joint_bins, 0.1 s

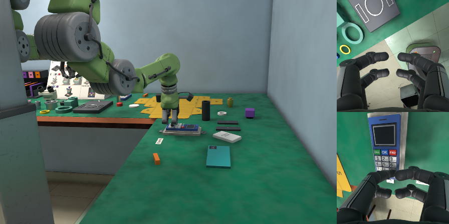R joints -8 -31 71 56 156 96 -47, 496 -119 45, 25 11 -96, -87 -41 -28, 0, tips 0 1 146, 18 11 108, -18 11 108, -18 -11 108. L joints 32 -11 86 38 61 -149 113, 446 430 201, 0 0 -100, -10 -100 0, 15, tips 18 16 131, 18 -15 131, -18 -14 130, -18 15 130. Torso joints 703. Base. Camera -392 -739 398, 78 56 -27, 58 -82 -3

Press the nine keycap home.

129 127 132 129 125 134 125 0 128 128 128 128 128 128 128 128 128 128 128 128 128 127 129 128 128 128 128 31 128 128 128 128 128 128 128 128 128 128 128 128 128 128 128 128
